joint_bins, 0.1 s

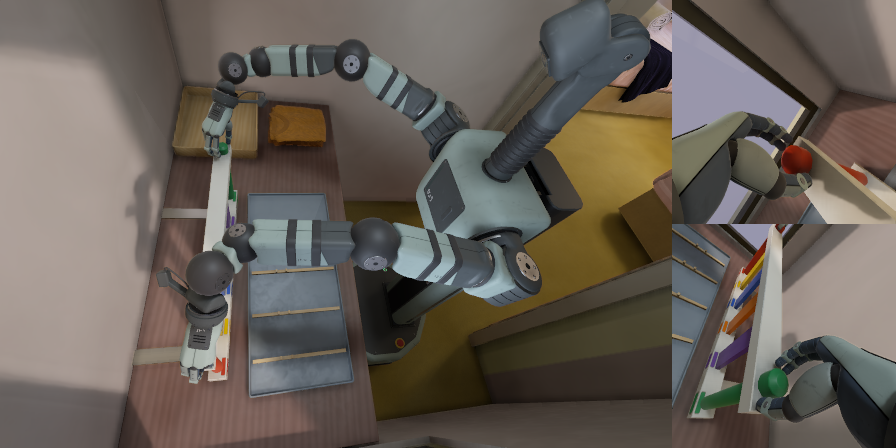R joints 114 22 13 46 -28 -55 -51, 660 -245 1056, 0 0 -100, 52 86 1, 41, tips 12 12 105, 20 66 106, 5 66 106, -8 34 55. L joints 106 -11 -10 32 54 -60 35, 665 284 1057, 1 -1 -100, -21 -98 0, 41, tips 13 -13 104, 20 -66 105, 5 -66 106, -8 -34 55. Torso joints 777. Base. Camera 546 391 1727, -22 -49 -84, -98 11 19

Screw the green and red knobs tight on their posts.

125 128 131 122 127 122 125 131 128 128 128 128 128 128 128 128 128 128 128 128 126 127 122 125 124 121 135 130 128 128 128 128 128 128 128 128 128 128 128 128 128 128 128 128
